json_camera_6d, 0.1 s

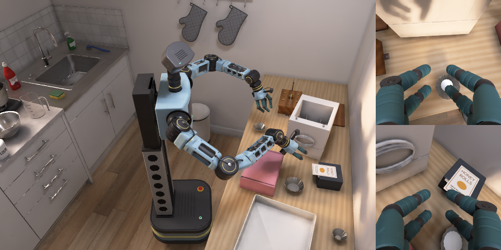R 583 149 1543, 75 44 49, 34 37 -86, 22, tips 19 -19 132, 19 19 131, -19 19 131, -19 -19 131. L 480 -101 1810, 47 81 35, -56 58 -59, 22, tips 18 19 132, 19 -19 131, -19 -19 131, -19 19 131. Base. Camera 1306, -7 -76 -65
{"right": {"position": [0.583, 0.149, 1.543], "rotation": [0.564, -0.815, -0.130, 0.339, 0.372, -0.864], "gripper": 0.022, "thumb": [0.019, -0.019, 0.132], "index": [0.019, 0.019, 0.131], "middle": [-0.019, 0.019, 0.131], "ring": [-0.019, -0.019, 0.131]}, "left": {"position": [0.480, -0.101, 1.810], "rotation": [0.682, -0.079, -0.728, -0.559, 0.585, -0.588], "gripper": 0.022, "thumb": [0.018, 0.019, 0.132], "index": [0.019, -0.019, 0.131], "middle": [-0.019, -0.019, 0.131], "ring": [-0.019, 0.019, 0.131]}, "base": [0.000, 0.000, 0.000]}

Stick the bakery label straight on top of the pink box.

{"right": {"position": [0.587, 0.148, 1.547], "rotation": [0.565, -0.815, -0.127, 0.341, 0.371, -0.864], "gripper": 0.022, "thumb": [0.019, -0.019, 0.132], "index": [0.019, 0.019, 0.131], "middle": [-0.019, 0.019, 0.131], "ring": [-0.019, -0.019, 0.131]}, "left": {"position": [0.484, -0.101, 1.815], "rotation": [0.684, -0.080, -0.725, -0.558, 0.583, -0.590], "gripper": 0.022, "thumb": [0.018, 0.020, 0.132], "index": [0.019, -0.019, 0.131], "middle": [-0.019, -0.019, 0.131], "ring": [-0.019, 0.019, 0.132]}, "base": [-0.001, -0.001, 0.000]}
